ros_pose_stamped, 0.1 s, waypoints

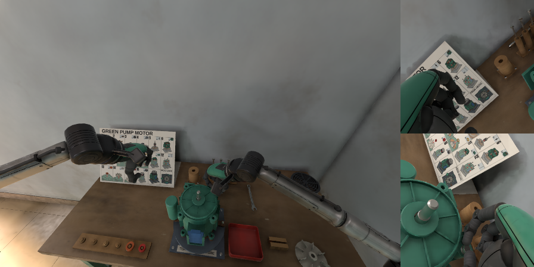R 437 -6 212, 0 -1 -100, 71 71 0, 0, tips 12 38 107, 22 56 109, 7 45 71, -10 41 63, -21 40 57. L 400 231 318, 1 -1 -100, -99 15 -1, 21, tips 17 -22 106, 17 -72 107, 7 -43 74, -10 -40 66, -21 -39 60. Base. Camera 97 10 692, 82 9 -57, 11 -99 0
right_pose: {position: {x: 0.4374, y: -0.0059, z: 0.2125}, orientation: {x: 0.383, y: 0.924, z: -0.003, w: 0.001}}
right_gripper: {position: 0.0000}
right_thumb: {thumb_x: 0.0122, thumb_y: 0.0375, thumb_z: 0.1066}
right_index: {index_x: 0.0224, index_y: 0.0563, index_z: 0.1094}
right_middle: {middle_x: 0.0068, middle_y: 0.0446, middle_z: 0.0705}
right_ring: {ring_x: -0.0097, ring_y: 0.0413, ring_z: 0.0626}
right_little: {little_x: -0.0211, little_y: 0.0403, little_z: 0.0566}
left_pose: {position: {x: 0.4003, y: 0.2312, z: 0.3177}, orientation: {x: -0.652, y: 0.758, z: -0.005, w: 0.001}}
left_gripper: {position: 0.0207}
left_thumb: {thumb_x: 0.0165, thumb_y: -0.0216, thumb_z: 0.1061}
left_index: {index_x: 0.0167, index_y: -0.0716, index_z: 0.1073}
left_middle: {middle_x: 0.0067, middle_y: -0.0431, middle_z: 0.0737}
left_ring: {ring_x: -0.0099, ring_y: -0.0403, ring_z: 0.0662}
left_little: {little_x: -0.0214, little_y: -0.0394, little_z: 0.0596}
base: {forward: 0.0000, left: 0.0000, turn_left: 0.000}

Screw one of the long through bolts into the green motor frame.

right_pose: {position: {x: 0.4374, y: -0.0066, z: 0.2104}, orientation: {x: 0.382, y: 0.924, z: -0.001, w: 0.000}}
right_thumb: {thumb_x: 0.0184, thumb_y: 0.0450, thumb_z: 0.1023}
right_index: {index_x: 0.0208, index_y: 0.0456, index_z: 0.1029}
right_middle: {middle_x: 0.0068, middle_y: 0.0446, middle_z: 0.0706}
right_ring: {ring_x: -0.0097, ring_y: 0.0412, ring_z: 0.0619}
right_little: {little_x: -0.0209, little_y: 0.0403, little_z: 0.0567}
left_pose: {position: {x: 0.4009, y: 0.2310, z: 0.3180}, orientation: {x: -0.652, y: 0.759, z: -0.001, w: 0.000}}
left_gripper: {position: 0.0213}
left_index: {index_x: 0.0167, index_y: -0.0708, index_z: 0.1082}
left_middle: {middle_x: 0.0067, middle_y: -0.0439, middle_z: 0.0732}
left_ring: {ring_x: -0.0099, ring_y: -0.0400, ring_z: 0.0655}
left_little: {little_x: -0.0209, little_y: -0.0395, little_z: 0.0590}
base: {forward: 0.0001, left: -0.0001, turn_left: 0.000}
